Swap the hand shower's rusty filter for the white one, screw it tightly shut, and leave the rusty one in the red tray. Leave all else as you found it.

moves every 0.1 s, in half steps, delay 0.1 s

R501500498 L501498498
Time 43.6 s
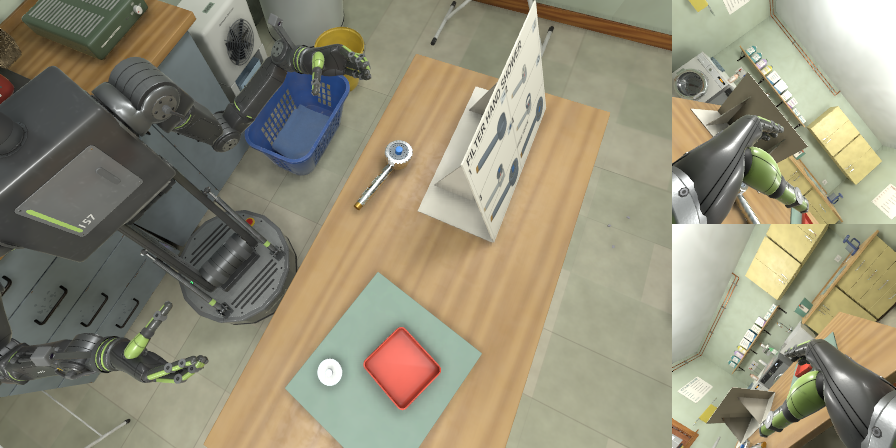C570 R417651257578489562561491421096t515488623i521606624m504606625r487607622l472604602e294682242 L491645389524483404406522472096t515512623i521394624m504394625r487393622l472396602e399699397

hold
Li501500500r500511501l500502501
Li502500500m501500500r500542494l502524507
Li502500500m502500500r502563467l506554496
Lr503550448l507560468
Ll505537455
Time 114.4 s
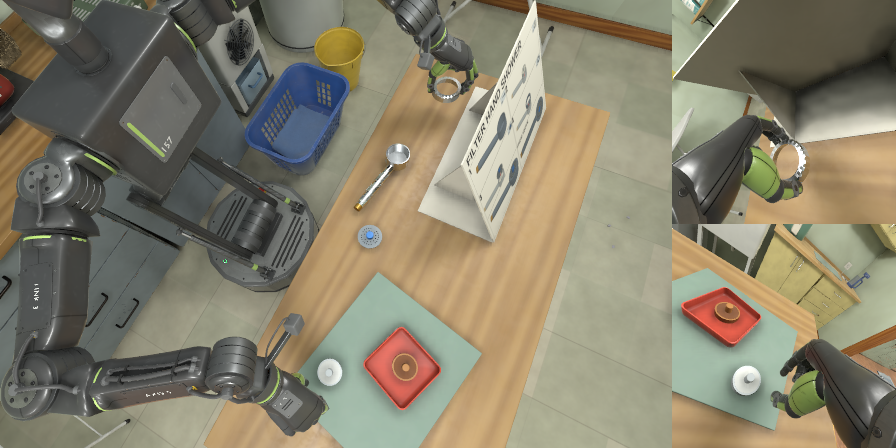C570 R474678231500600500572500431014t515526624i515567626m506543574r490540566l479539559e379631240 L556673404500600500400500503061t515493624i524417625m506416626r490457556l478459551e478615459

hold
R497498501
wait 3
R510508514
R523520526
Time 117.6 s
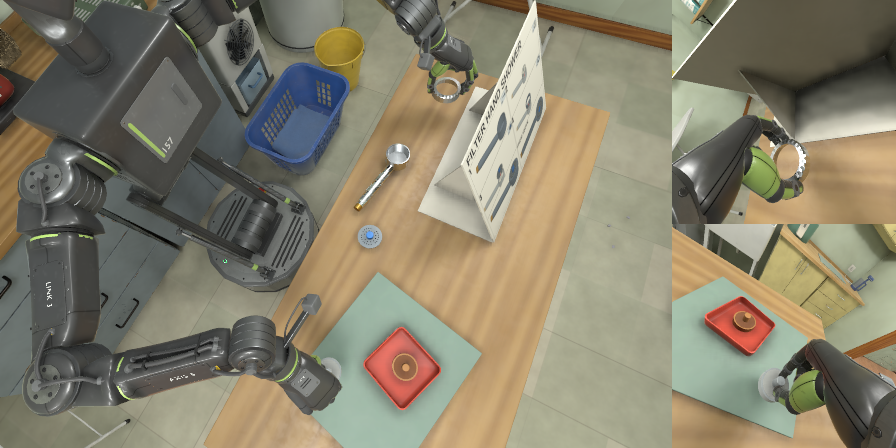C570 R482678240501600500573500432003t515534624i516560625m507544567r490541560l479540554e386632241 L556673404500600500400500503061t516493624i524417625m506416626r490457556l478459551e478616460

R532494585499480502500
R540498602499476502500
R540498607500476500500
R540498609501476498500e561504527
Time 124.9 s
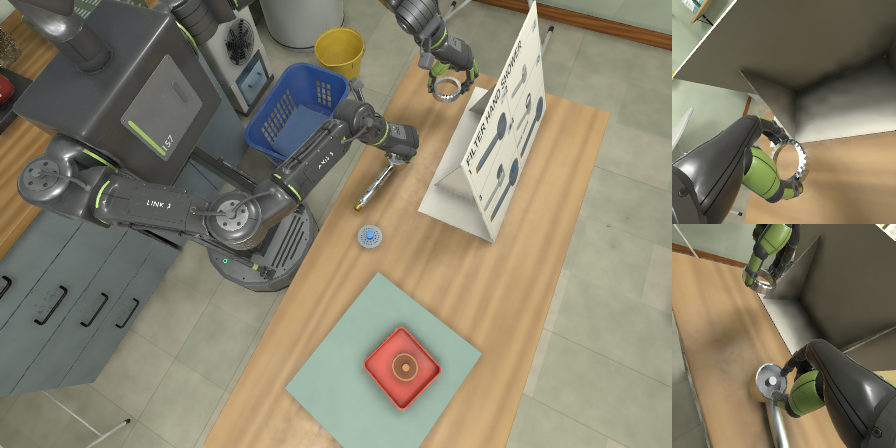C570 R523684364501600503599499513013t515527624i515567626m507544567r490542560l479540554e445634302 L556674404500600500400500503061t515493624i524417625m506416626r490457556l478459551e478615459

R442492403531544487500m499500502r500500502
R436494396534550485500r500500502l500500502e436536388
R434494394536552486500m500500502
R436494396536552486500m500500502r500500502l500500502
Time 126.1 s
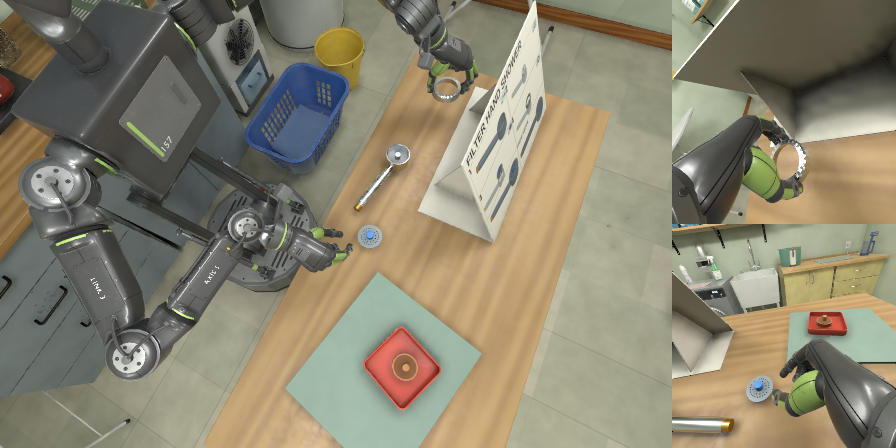C570 R489678306557572540559498419010t515529624i515565625m507544574r490541566l478539560e397654250 L556673404500600500400500503061t515493624i524417625m506416626r490457556l478459551e478615460

R495500494502504501500
hold
hold
hold
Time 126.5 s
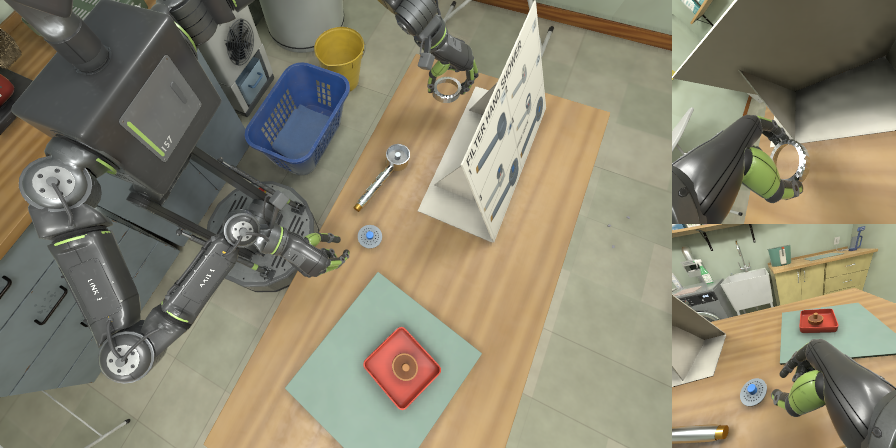C570 R488679304559571539555500417010t515529624i515565625m507544574r490541566l478539560e395654250 L556674404500600500400500503061t515493624i524417625m506416626r490457556l478459551e478615459

hold
hold
R499498502
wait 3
R514506510t500494500i500506500
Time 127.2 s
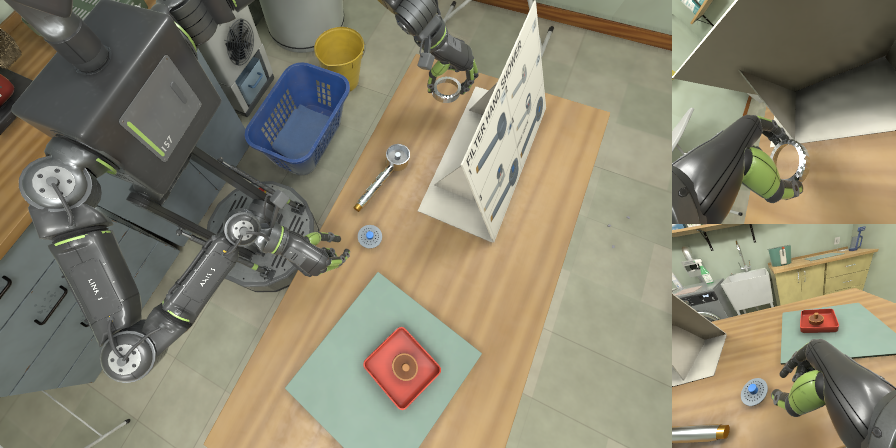C570 R489679304559571539555500417010t515529624i515565625m507544574r490541566l478539560e395654250 L556673404500600500400500503061t515493624i524417625m506416626r490457556l478459551e478615459

R533518521
R547528531
R554530536i500501500
R547530531e544516534
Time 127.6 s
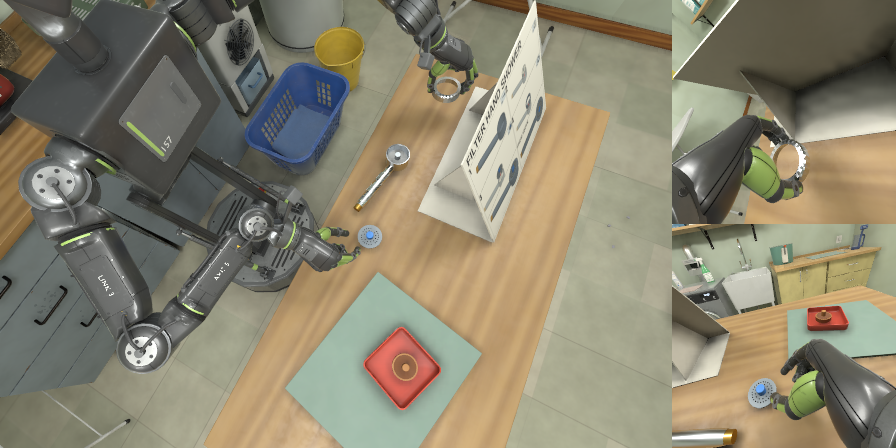C570 R495683309559571539555500417018t515524624i515570625m507544574r490541566l478539560e402658255 L556673404500600500400500503061t515493624i524417625m506416626r490457556l478459551e478615459

R535528523
R521528515
R508528507501500498500
R500524500
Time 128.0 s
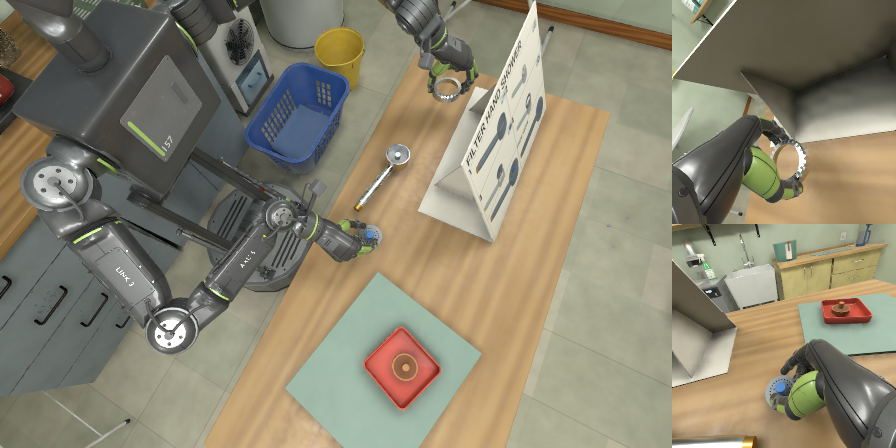C570 R504690315558571539555500417019t515523624i515570625m507544574r490541566l478539560e409661261 L556674404500600500400500503061t515493624i524417625m506416626r490457556l478459551e478615460

R499516497
R498506499
hold
R498502499
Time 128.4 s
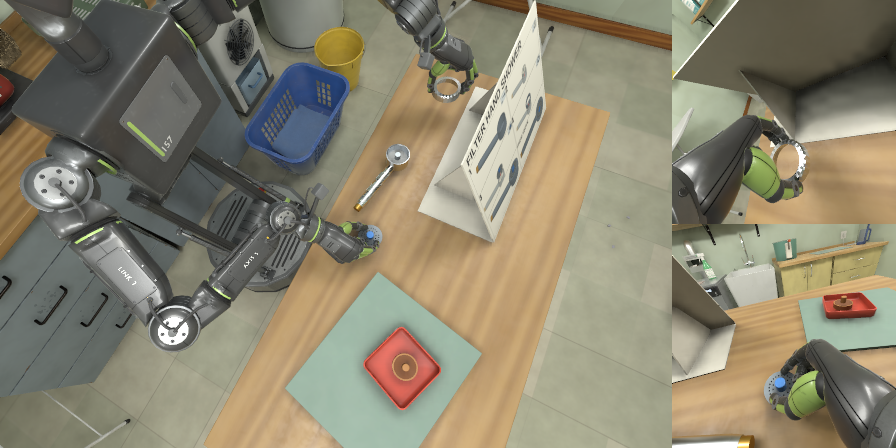C570 R505693315559571539556500417018t516523624i515570625m507544574r490541566l478539560e408663262 L556673404500600500400500503061t515493624i524417625m506416626r490457556l478459551e478615460

hold
Rt499505500i500495500
Rt499511500i500489500
Rt499506500i500493500
Rt499505499i500496499m500500499l501500499 Lt504461492
Rt500509498i501493498m500500497r500500497l501500497
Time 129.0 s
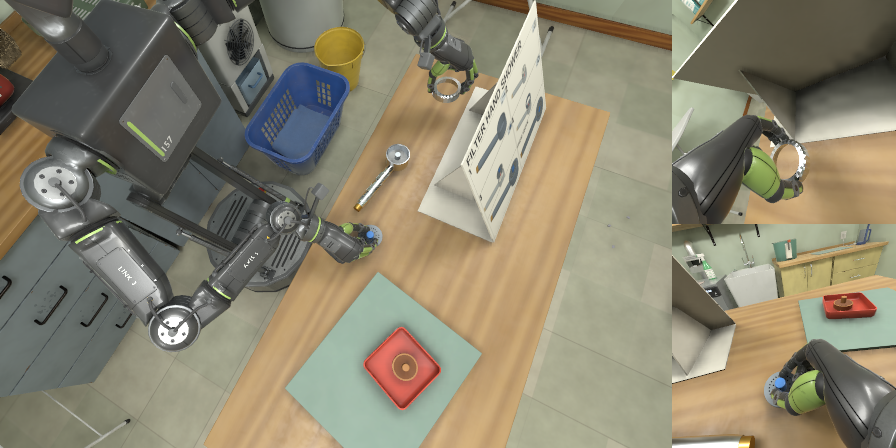C570 R505693315559570539556500417008t516530624i516562625m507544574r490541566l478539560e408663262 L556673404500600500400500503061t515493624i524417625m506416626r490457556l478459551e478615459

Rt500511497i501491497
R496498499m500500497r500500497l501500497
R496480499t499510497i501491497m500500497r500500497l501500498
R498458499t499507498i501493498m500500497l500500498e513478493
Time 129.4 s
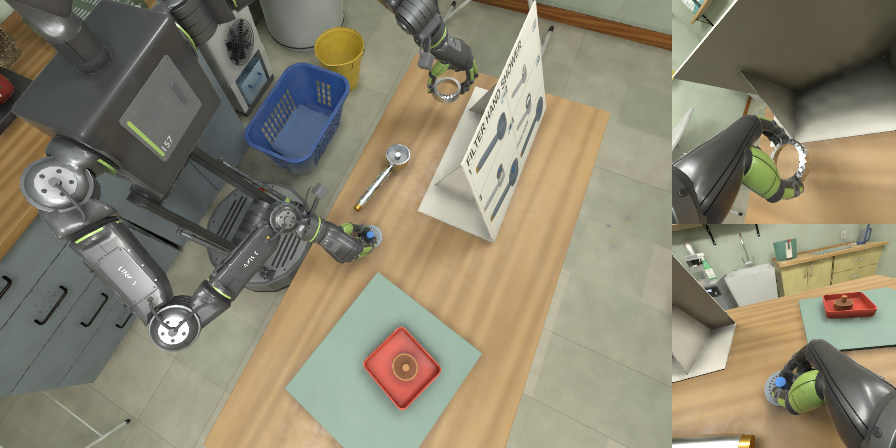C570 R505694315559571539556500417004t516533624i516560624m507544571r490540563l479539557e408664262 L556673404500600500400500503061t516493624i524417625m506416626r490457556l478459551e478615459

R497446501t500504499i501497499m500500497r500500497l500500498
R500448508500498500500t500503500i500498500m500500497l500501498
R505456533500490500500r500501498
R511468560500484500500i500496499 Lt502461492
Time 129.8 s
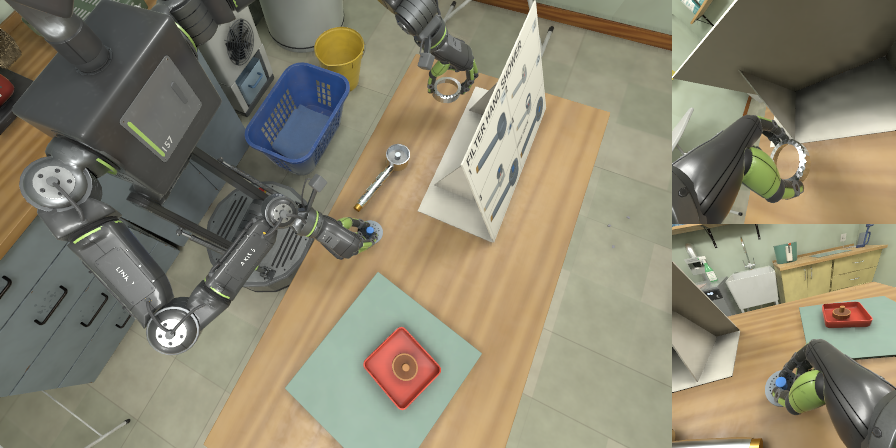C570 R505684316559571540556500417005t515533624i516561625m507544567r490540559l479540554e411659261 L556673404500600500400500503061t516493624i524417625m506416626r490457556l478459551e478615460

R518470583500478500500t501504499i501495499r499501500e548486534
R524470599500474500500e556482542
R523472601500472500500e553484546
R518476591500474500500t500506499i500495499e545488545
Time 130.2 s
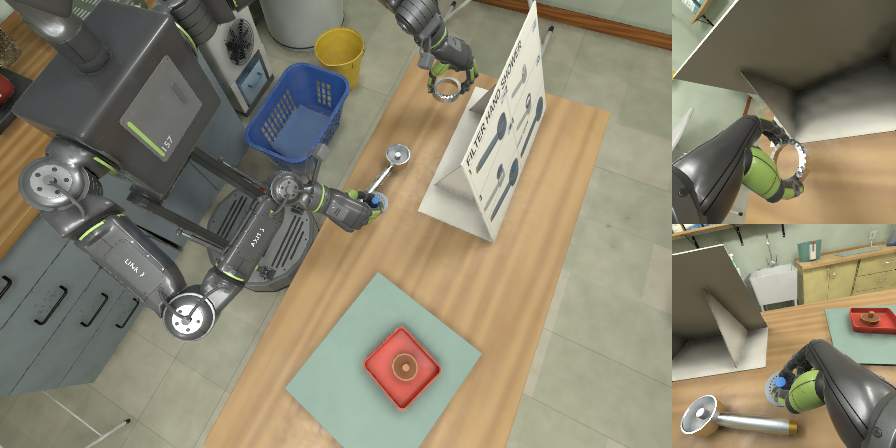C570 R509677334551571548568500427005t516532624i516561625m507544566r490541559l479540553e421656268 L556673404500600500400500503061t516493624i524417625m506416626r490457556l478459551e478615460

R512480569501482498500t501507498i501493498e533490535
R507486544501488498500t501508498i501492498m500500499r500501499l500501499
R504492522t501506498i501493498m500500498r500501498
R500494508t500504499i500495499m500500499r500501499
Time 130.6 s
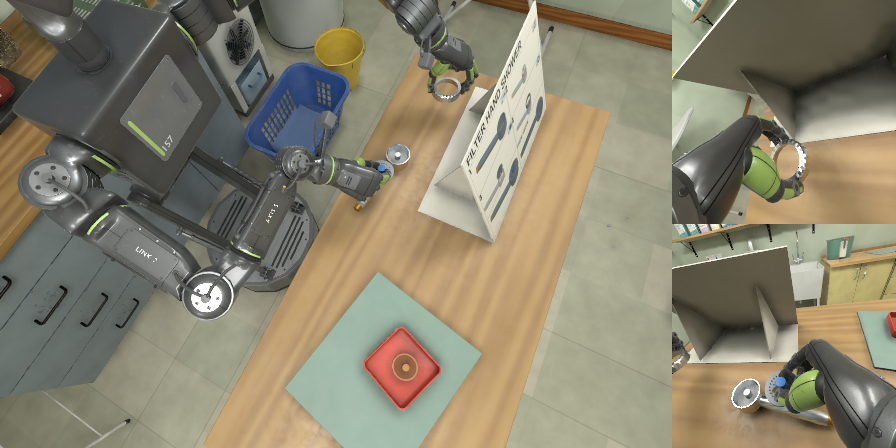C570 R512674350544571555578500438004t516533624i516561625m507544566r490541559l479541553e428654276 L556674404500600500400500503061t516493624i524417625m506416626r490457556l478459551e478615460

Rm500500501r500500501l500500501
hold
Ri501495498l501499501 Lt501461492
hold
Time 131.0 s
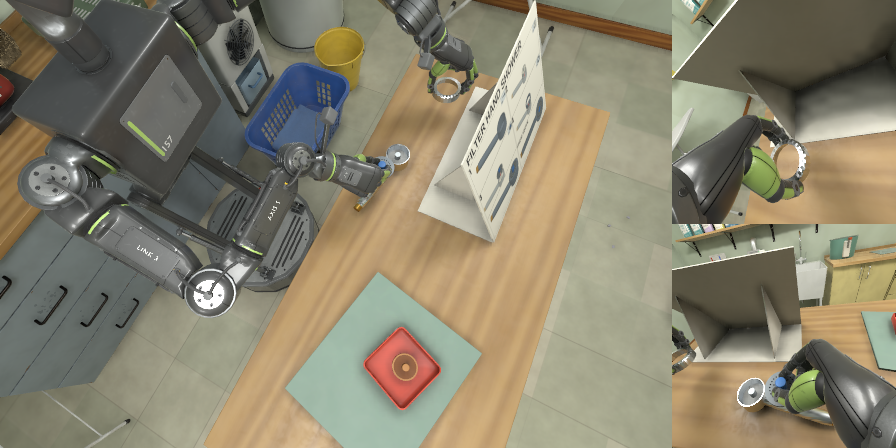C570 R513673351544571555579500438005t516533624i515561626m507544566r490542559l478541553e429654277 L556673404500600500400500503061t516493624i524417625m506416626r490457556l478459551e478615459

hold
hold
R510502516497498503500
R521508534491498508500
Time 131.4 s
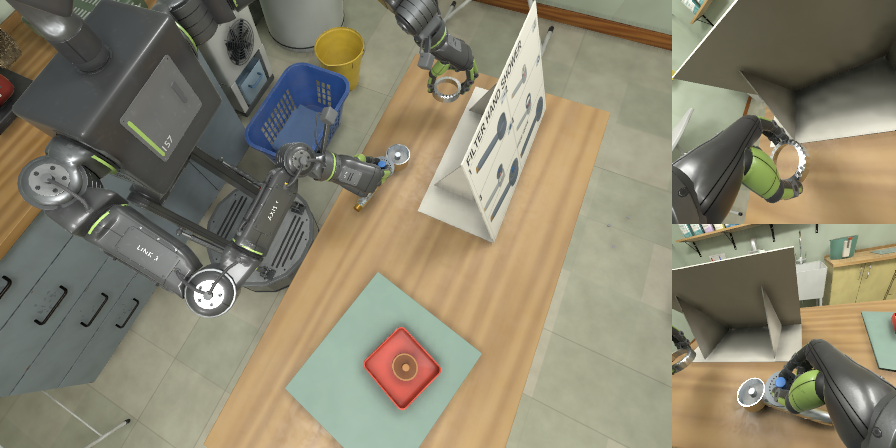C570 R513673351544571556579500438005t516532624i516561625m507544566r490542559l479540554e429654277 L556673404500600500400500503061t515493624i524417625m506416626r490457556l478459551e478615459

R529512547486500510500
R533516550484500512500t501506499e543476570
R533516550486500510500e539474571
R527514542489502509500t501507498i501494498e533470563
